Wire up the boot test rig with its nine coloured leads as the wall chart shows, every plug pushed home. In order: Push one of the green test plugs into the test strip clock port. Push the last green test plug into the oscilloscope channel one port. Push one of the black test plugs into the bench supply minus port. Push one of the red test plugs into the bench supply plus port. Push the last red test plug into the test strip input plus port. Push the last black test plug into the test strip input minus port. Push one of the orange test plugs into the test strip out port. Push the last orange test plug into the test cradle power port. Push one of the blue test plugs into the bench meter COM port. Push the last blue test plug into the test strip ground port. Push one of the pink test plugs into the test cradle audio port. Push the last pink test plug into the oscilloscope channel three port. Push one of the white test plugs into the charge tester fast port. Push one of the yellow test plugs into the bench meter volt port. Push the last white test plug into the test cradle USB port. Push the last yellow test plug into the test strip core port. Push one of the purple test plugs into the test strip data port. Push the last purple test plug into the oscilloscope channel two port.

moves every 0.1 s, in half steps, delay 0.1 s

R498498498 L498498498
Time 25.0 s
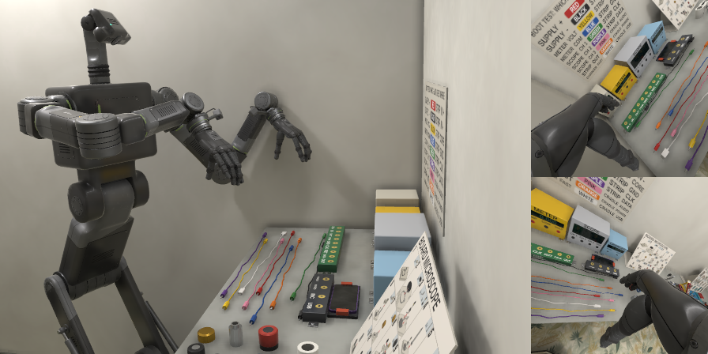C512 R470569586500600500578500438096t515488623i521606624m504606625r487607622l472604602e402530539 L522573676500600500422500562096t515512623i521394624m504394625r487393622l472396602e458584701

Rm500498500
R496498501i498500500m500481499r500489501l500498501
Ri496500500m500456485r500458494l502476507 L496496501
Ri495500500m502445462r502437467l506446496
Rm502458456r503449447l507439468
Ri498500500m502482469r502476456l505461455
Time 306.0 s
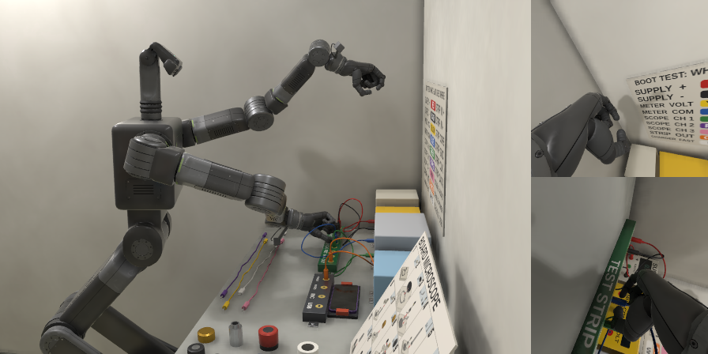C512 R556636635576543451556495583008t516531606i518563607m507545563r490543556l478542551e498578569 L591519647540590482411533468009t517470606i518436608m506456574r490460566l478461559e495533680

Rt501499500r500497504l501498504
Rm500500505r500498504l500499504
Rl501499504
hold
R494496502r500500502
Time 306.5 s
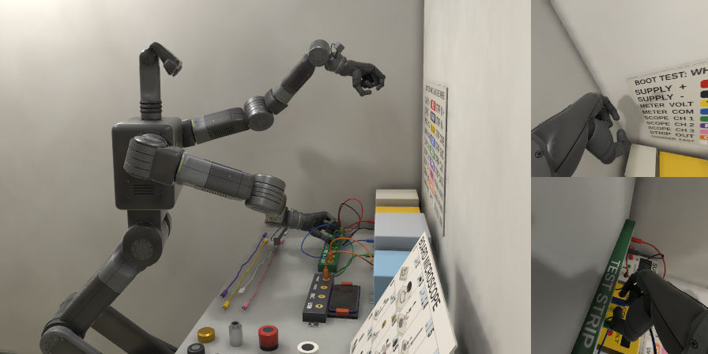C512 R556636635576543451556495583009t517530606i518564607m507543573r490540563l478539558e498578569 L591519647540590482411533468009t517470606i518436608m506456574r490460566l478461559e495533680

R477488513l500500501
R461476526
R452452531r500501501e505480516
R454426530e511464515
R463404522e514454505
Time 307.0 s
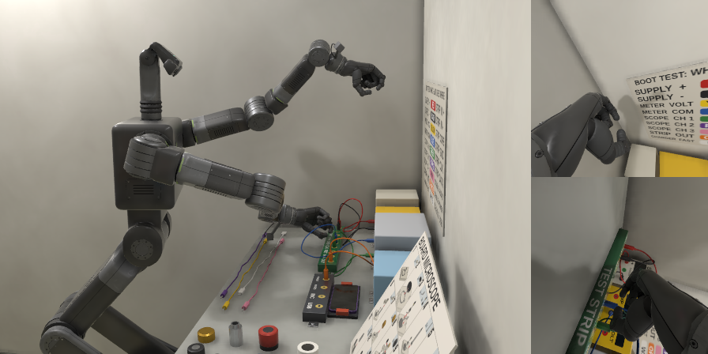C512 R550631639576543451556495583009t517530606i518564607m507543574r490540565l478539559e498577571 L591519647540590482411533468009t517470606i518436608m506456574r490460566l478461559e495533680

R469398514e514452499
R478402507e514450497
R484416503e510456497
R488430501e506466498
R492448502e504474498
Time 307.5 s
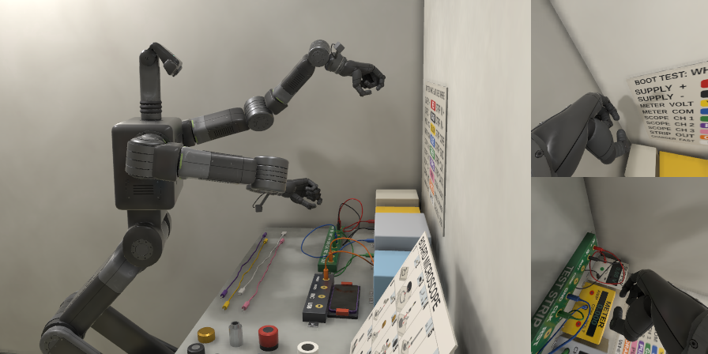C512 R542607643576543452556495583009t517530606i518564607m507543574r490540566l478539559e502564571 L591519647540590482411533468009t517470606i518436608m506456574r490460566l478461559e495533680

R494472500
hold
hold
R498498500
B500500499
B500498492
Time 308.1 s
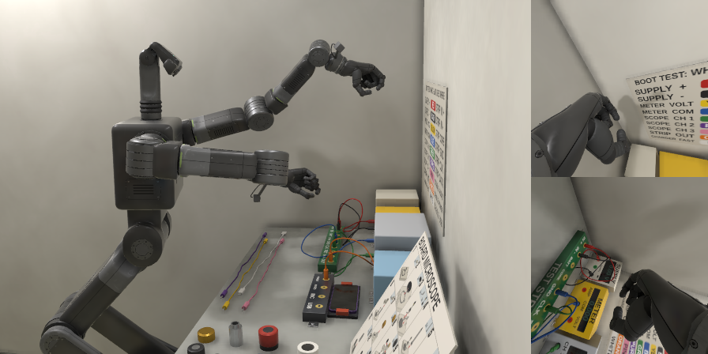C512 R541600643576543451556495583009t517530606i518564607m507543574r490540566l479539559e502561571 L591519647540590482411533468009t517470606i518436608m506456574r490460566l478461559e495533680

B500495477
B499492461
B499489448
B499487437
B498486432
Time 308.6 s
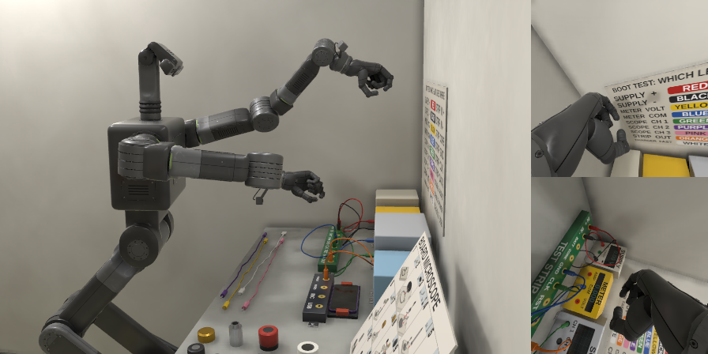C512 R543600627570543443565495576009t517530606i518564607m507543574r490540566l479539559e496561558 L592520625538590477408533478009t517470606i518436608m506456574r490460566l478461559e501533668

B498485431
B498486433
B499487439
B499490450
B499493464
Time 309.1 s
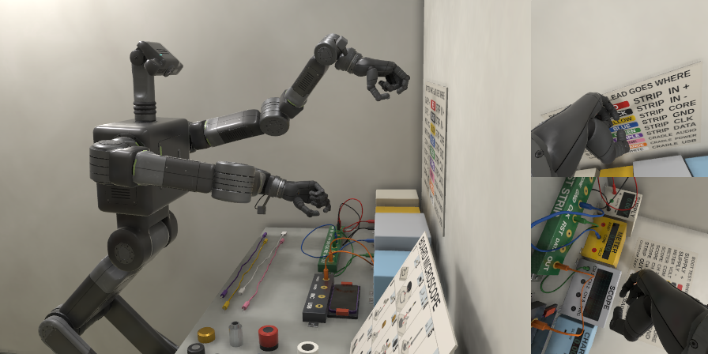C512 R539600586554543428581495558009t517530606i518564607m507543574r490540566l479539559e477561532 L586519572531590469406533501009t517470606i518436608m506456574r490460566l478461559e509533637

B500496481
hold
hold
hold
hold
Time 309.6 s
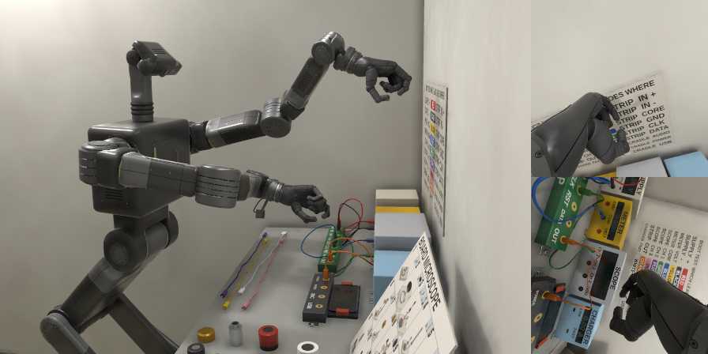C512 R537600575549543424585495552009t517530606i518564607m507543574r490540566l479539559e471561526 L583519559529590467406533508009t517470606i518436608m506456574r490460566l478461559e510533628

hold
hold
hold
hold
R494496483508500499500 L478516500499502503500
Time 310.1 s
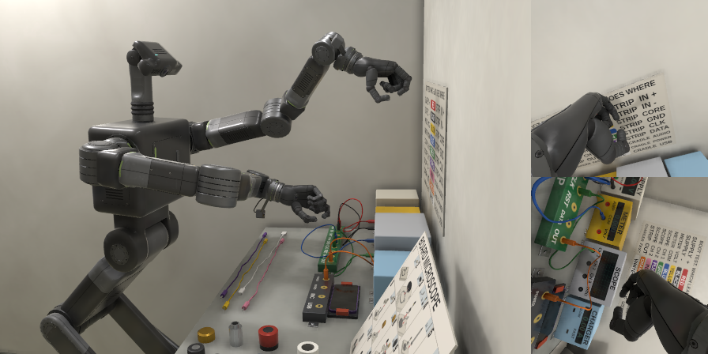C512 R537600576549543424585495552009t517530606i518564607m507543574r490540566l479539559e471561526 L583519559529590467406533507009t517470606i518436608m506456574r490460566l478461559e510533628

R486496465518500495500 L459536499i500501500
R482496449526498494500 L443552496498504505500
R481494439529498493500 L432560496498504507500
R478494431532498494500e445502412 L426568496499504509500
R477494429534498493500e434504412 L421572496497506510500e505570524
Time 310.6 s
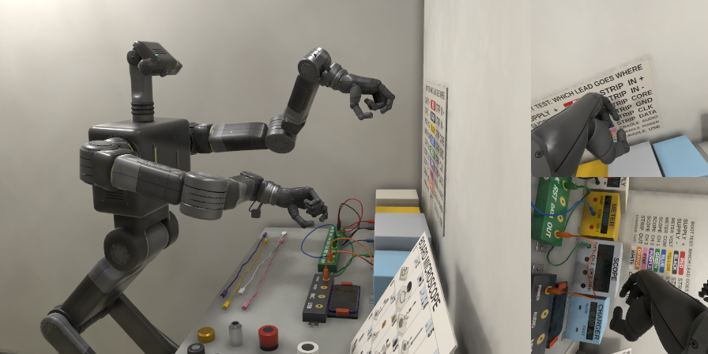C512 R533600564552555435584481551009t517530606i518564607m507543574r490540566l479539559e464562512 L570532558525590465405530509009t517470606i518436608m506456574r490460566l478461559e513546633

R478494427536500493500e424508414 L419574497497506508500e507554536
R476496426536500493500e415508419 L420576499497506510500e509538546
R476496428536498493500e411508425 L422576498499506509500e504540537
R478496427535498491500e406506433 L420576499499506509500e496552523
R478498427536498493500e402504441 L419578497497506510500e490560512
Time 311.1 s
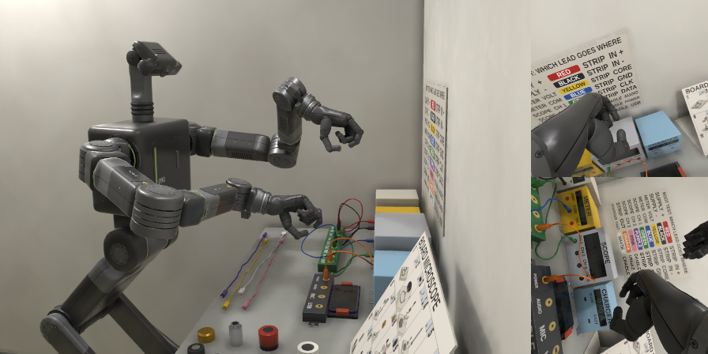C512 R528600545557570457581459542009t517530606i518564607m507543574r490540566l479539559e443564489 L549552557517591462404524514009t517470606i518436608m506456574r490460566l478461559e515560642

R476498428536498493500e401502450 L420576499497506510500
R476498426536500493500 L420578499497506510500
R478496425536500493500 L420574499497506510500
R478496427536498493500 L420574499497506510500
R478498427535498491500 L422574498497506510500
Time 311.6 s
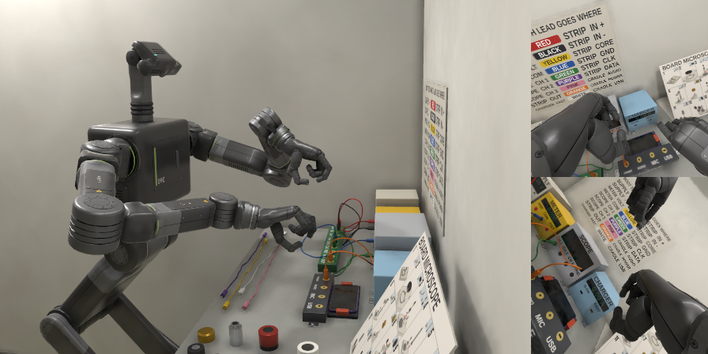C512 R522600526562576482578443526009t517530606i518564607m507543574r490540566l479539559e417565477 L528573556508591458403516518009t517470606i518436608m506456574r490460566l478461559e511577645

R479498429535498491500 L423576500499504509500e477552507
R479498429536498493500 L423576500499504509500
R478498427536498493500 L423574500497506508500
R480498431536498493500 L424572497497506508500
R480500437532498494500 L431566499498506507500
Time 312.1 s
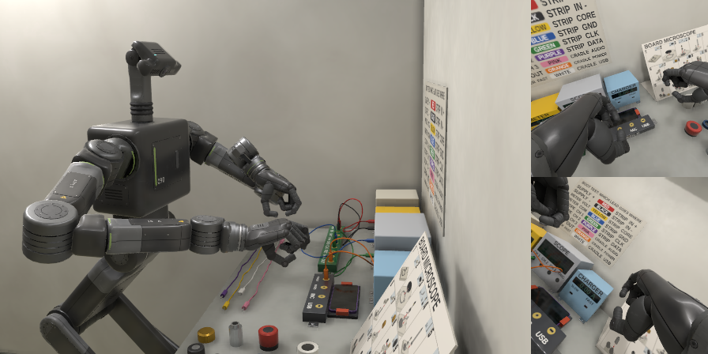C512 R516600507568573508573432506009t517530606i518564607m507543574r490540566l479539559e396566474 L506593555499590456403510522009t517470606i518436608m506456574r490460566l478461559e504592647

R483500444528498494500 L438560500498504507500
R484500446528498494500 L438558500498504507500e473534508
R482500443530500495500 L434562500497504508500
R481498434532500494500e475562529 L431572499497506508500
R483498440529500493500e485556527 L435580499498506507500
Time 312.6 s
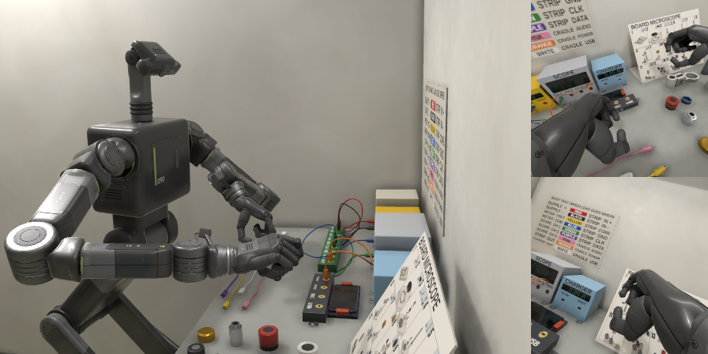C512 R512600491571564529569429488009t517530606i518564607m507543574r490540566l479539559e385578478 L488611554491589454403504526009t517470606i518436608m506456574r490460566l478461559e495603649

R485500450525500493500 L448584499498504505500
R489496461519500495500 L469584497498502505500e456540525
R492498473514500497500 L489576498
L502558499
R499498498 L509540501
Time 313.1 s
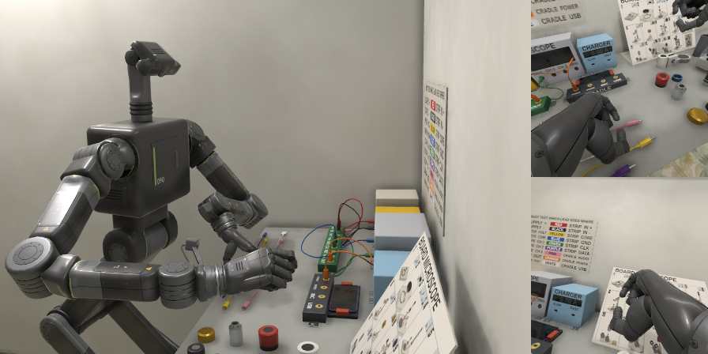C512 R508600480574554540566429474009t517530606i518564607m507543574r490540566l479539559e383588483 L479633553486588454404500529009t517470606i518436608m506456574r490460566l478461559e485614654

L507520502
hold
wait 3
R501498504
R503498503 L502496499
R503498503
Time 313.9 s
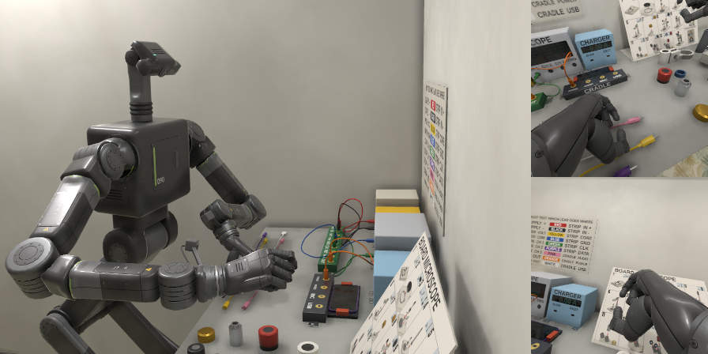C512 R508600480574554540566429474009t517530606i518564607m507543574r490540566l479539559e383588483 L480636553486588454404500529009t517470606i518436608m506456574r490460566l478461559e483615656

hold
hold
L503508490501502502500
L506518476
L509522469501502504500
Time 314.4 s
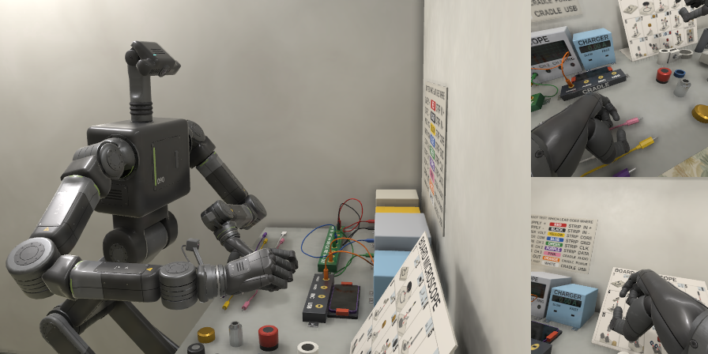C512 R509600480574554540566429474009t517530606i518564607m507543574r490540566l479539559e383588483 L480638551485588454404499529009t517470606i518436608m506456574r490460566l478461559e483615656

L509524469500502504500
L507528474e499498481
L504532481501500502500
L503528490
L499522498
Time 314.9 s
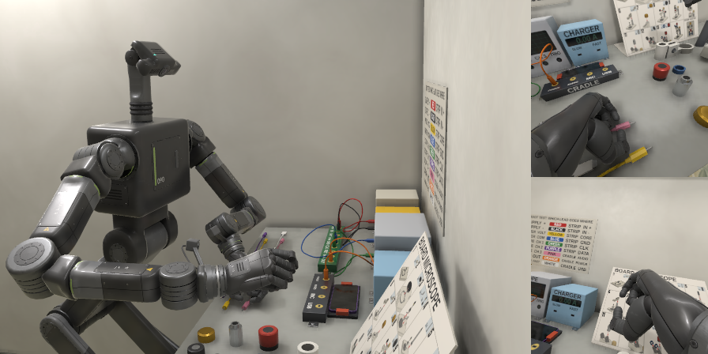C512 R509600480574554540566429474009t517530606i518564607m507543574r490540566l479539559e383588483 L482645543483588455405497530009t517470606i518436608m506456574r490460566l478461559e483615650

L499512503
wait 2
L501504502
L501506502i500500501
L499508503
L499510503501500502500
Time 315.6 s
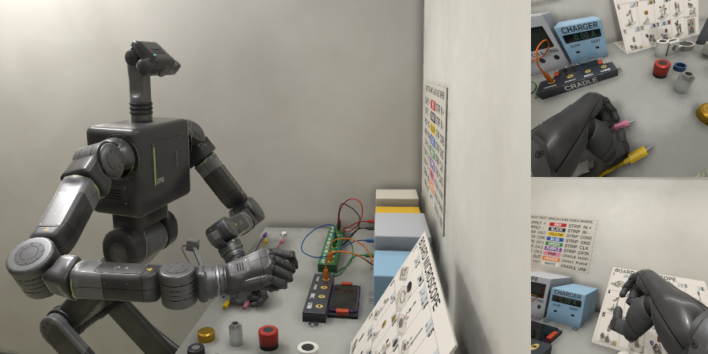C512 R509600480574554540566429474009t517530606i518564607m507543574r490540566l479539559e383588483 L482648543483587455405497530008t518470606i518437607m506456574r490460566l478461559e482616650

Lt500495500i500504501
L499512503
hold
Li500504501
Lt499498500
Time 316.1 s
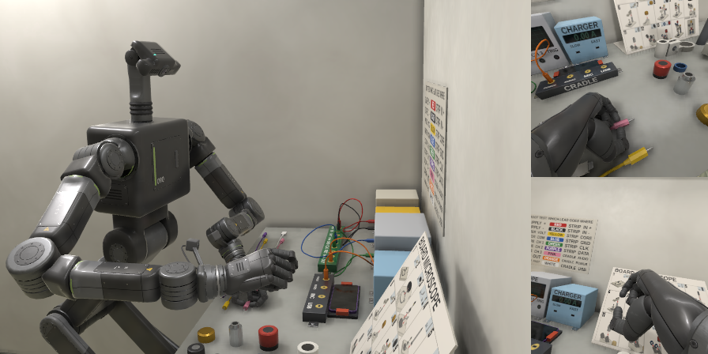C512 R509600480574554540566429474009t517530606i518564607m507543574r490540566l479539559e383588483 L483648543483587454405497530003t518466606i518440607m506456574r490460566l478461559e481616650

Lt500502500i500499501
Lt500495497i501505498m500500499r500500499l501500499
Lt501488494i502511495m500500497r500500497l501500497
Lt501484492i503514493
Lm500500497r500500497
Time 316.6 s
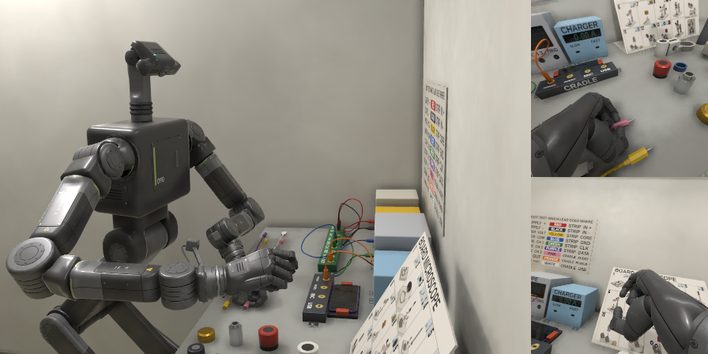C512 R509600480574554540566429474009t517530606i518564607m507543574r490540566l479539559e383588483 L483648543483587454405497530000t518464605i519442606m506456572r490460564l479460557e481616650

Li503514493m500500497r500500497l500500498
Lm500500497l500500498
Lm500500497r500500497l500499498
Lm500500497r500500497l501499498
hold
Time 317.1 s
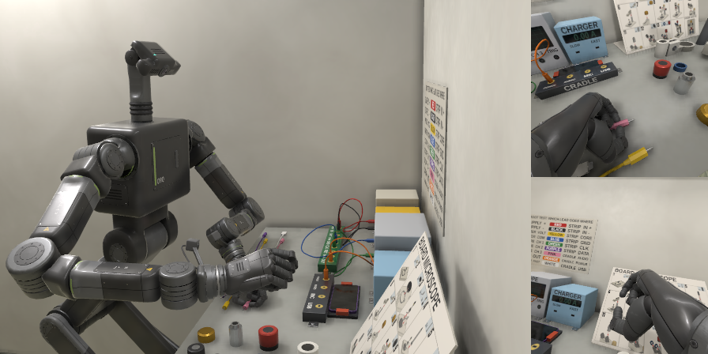C512 R509600480574554540566429474009t517530606i518564607m507543574r490540566l479539559e383588483 L483648543483587454405497530000t518464605i519442606m507456568r490460560l479460554e481616650

L499490503501500502500m500500497r500499498l500499498
L497476503
L500456504502502499500t501487493i502513493m500500497r500499498l500499498
L502440506502504495500t501492495i502508495m500499498l500499498
L510436505506508489500t500495497i500506497m500499498r499499499e531474481
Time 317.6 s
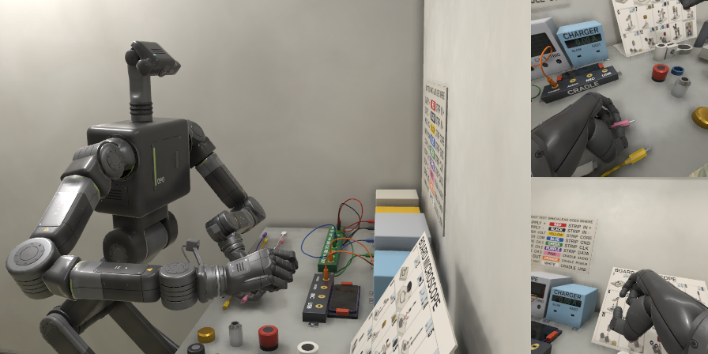C512 R509600480574554540566429474009t517530606i518564607m507543574r490540566l479539559e383588483 L482642543483588456405497531000t518464606i522443607m507456564r491459557l479458552e482615650

L517440504512514480500e539464479
L520452507515518477500t502493496i500507496r499498499e540462480
L523464508516518475500t502494497i501505497
L525472510517520472500
L523476508517520472500t501494497
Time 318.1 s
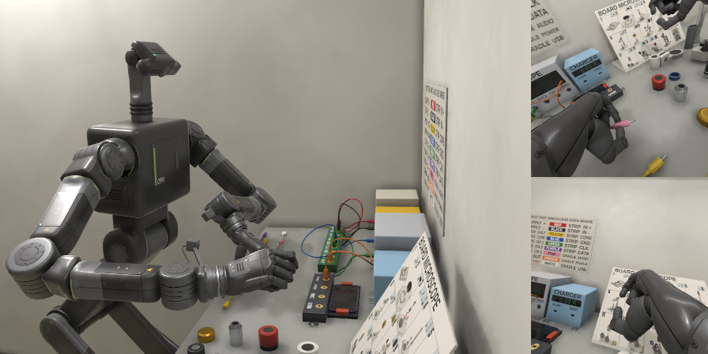C512 R509600480574554540566429474009t517530606i518564607m507543574r490540566l479539559e383588483 L488629545495595468411511544001t518465605i519443607m507455562r490457556l478458550e492607646

L521482509516520475500
L523486508516520475500
L523486508517520472500
L524488508517520472500
L524488508515520473500e525464499
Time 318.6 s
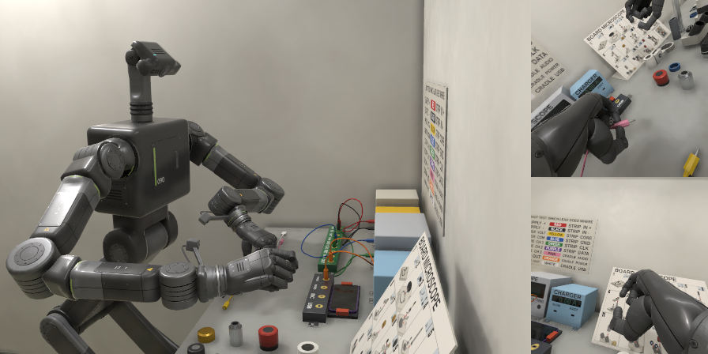C512 R509600480574554540566429474009t517530606i518564607m507543574r490540566l479539559e383588483 L495625547515597482426523563001t518465605i519443607m507455562r490457556l478458550e499598644

L525490510515518473500
L525490510515518473500
L526492507517520472500
L528492506517520472500
L529494508516520475500
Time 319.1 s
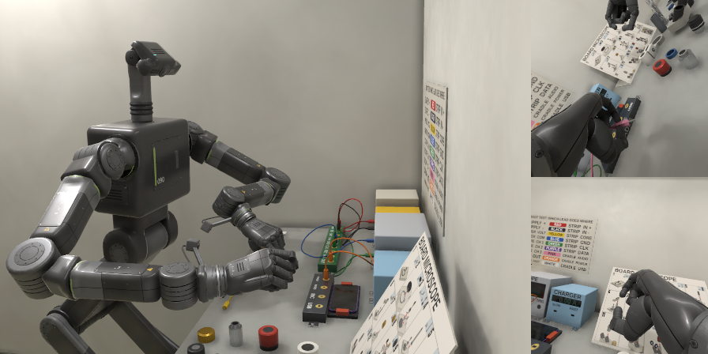C512 R509600480574554540566429474009t517530606i518564607m507543574r490540566l479539559e383588483 L503623549538592492446529579001t518465605i519443607m507455562r490457556l478458550e505590645

L531496507516520475500
L531498507515520473500
L533498507515520473500e515468505
L533498507515520473500e515466505
L533498507515518473500
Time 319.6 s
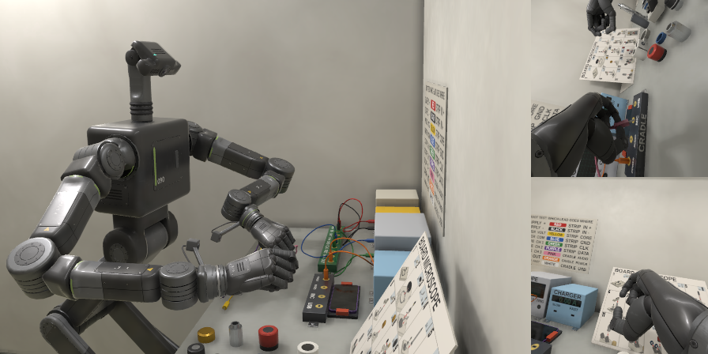C512 R509600480574554540566429474009t517530606i518564607m507543574r490540566l479539559e383588483 L512622551559581496469527591001t518465605i519443607m507455562r490457556l478458550e509582647

L534500506515518473500
L536502505518520474500
L534502506518520474500
L537502507515520473500
L537502507515520473500
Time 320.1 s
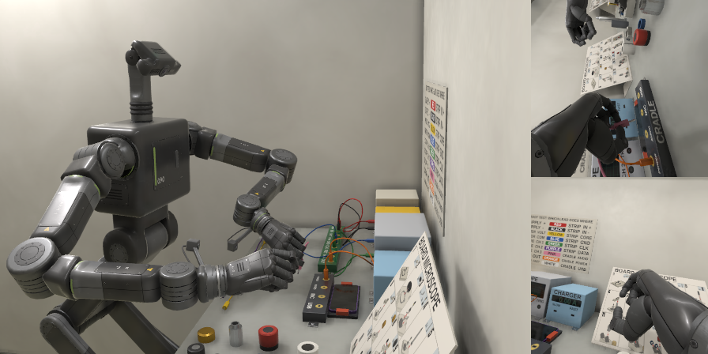C512 R509600480574554540566429474009t517530606i518564607m507543574r490540566l479539559e383588483 L523622552577564496492517598001t518465605i519443607m507455562r490457556l478458550e512575649

L537504507515520473500e508476505
L535506508516518475500
R499496503 L534512506513516478500
L532524505510514481500
L525534503508510486500
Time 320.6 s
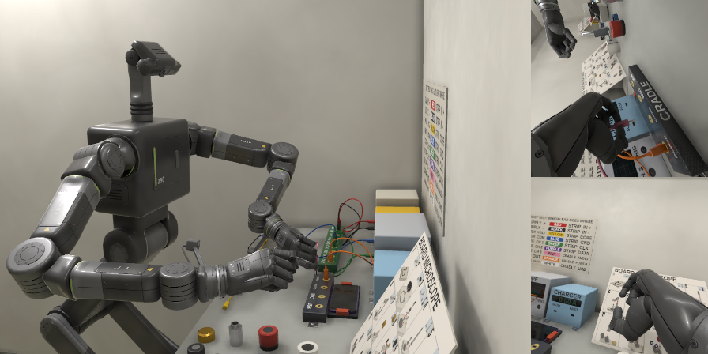C512 R509600480574554540566429474009t517530606i518564607m507543574r490540566l479539559e383588483 L533624553588546489511503599001t518465605i519443607m507455562r490457556l478458550e514570651

L515534501
L506524500
L501510502
hold
hold
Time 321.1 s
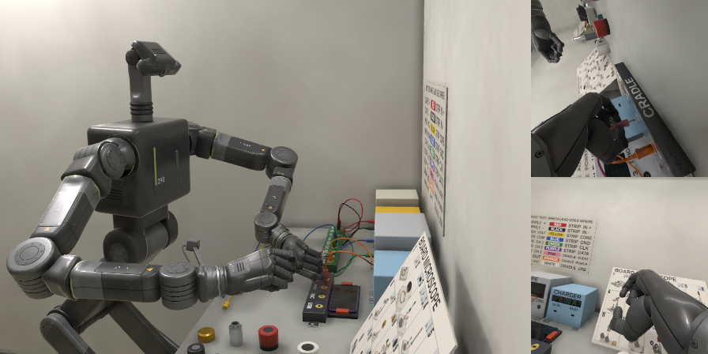C512 R509600480574554540566429474009t517530606i518564607m507543574r490540566l479539559e383588483 L536631553590542488514500599001t518465605i519443607m507455562r490457556l478458550e513574651

hold
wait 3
L500500500494500500500
L501500497490500502500t501495498i501506496
L500500500492500501500
hold
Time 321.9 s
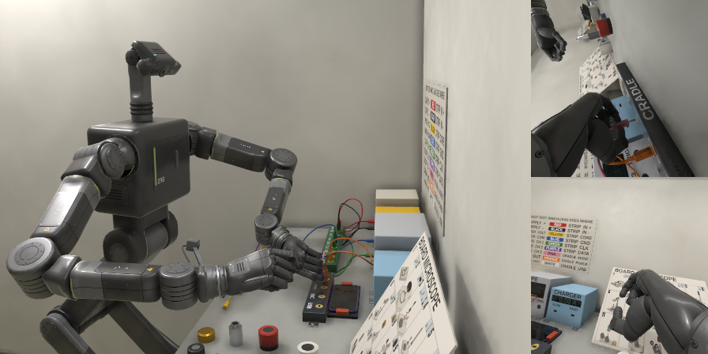C512 R509600480574554540566429474009t517530606i518564607m507543574r490540566l479539559e383588483 L537631552589542486514504599001t518465605i519443607m507455562r490457556l478458550e512576652

L499500503e500496496
L501504502
L500504500
L499506503
L499506503
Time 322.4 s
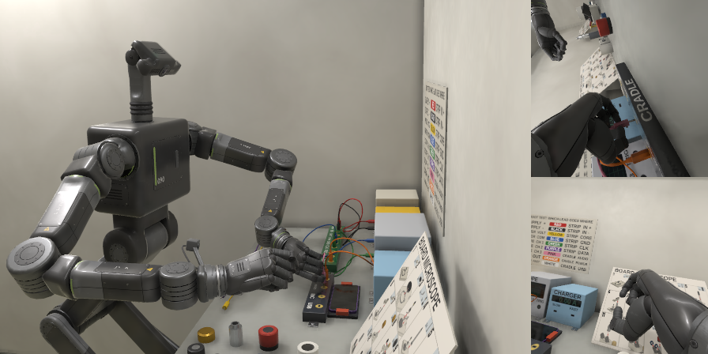C512 R509600480574554540566429474009t517530606i518564607m507543574r490540566l479539559e383588483 L537632552590542485514505599001t519465605i519443607m507455562r490457556l478458550e512576652

L499504503
L497502503
hold
L499500503t501493498i501507497
Lt501492497i501508496
